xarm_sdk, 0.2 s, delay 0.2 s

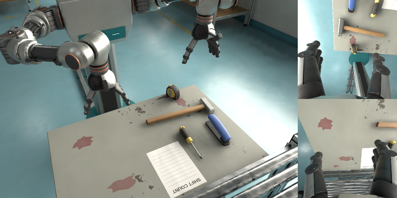R 654 -144 224, 0 0 -100, 0 100 0, 126, tips 0 -75 145, 23 74 147, 0 74 147, -23 74 147. L 603 293 281, 0 0 -100, 0 -100 0, 126, tips 0 76 145, 23 -74 147, 0 -74 147, -23 -74 147. Base. Camera 1289 -248 762, -70 30 -64, 42 90 -4
right.set_servo_cartesian([654.4, -143.6, 223.8, -180.0, 0.0, 180.0])
right.set_gripper_position(850)
right.move_thumb(0.0, -75.3, 145.1)
right.move_index(23.0, 73.6, 146.8)
right.move_middle(0.0, 73.6, 146.8)
right.move_ring(-23.0, 73.6, 146.8)
left.set_servo_cartesian([602.7, 293.3, 280.5, 180.0, 0.0, 0.0])
left.set_gripper_position(850)
left.move_thumb(0.0, 75.7, 144.9)
left.move_index(23.0, -74.0, 146.6)
left.move_middle(0.0, -74.0, 146.6)
left.move_ring(-23.0, -74.0, 146.6)
base.move(0.0, 0.0, 0.0)

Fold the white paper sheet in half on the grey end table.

base.move(7.7, 0.2, 1.5)
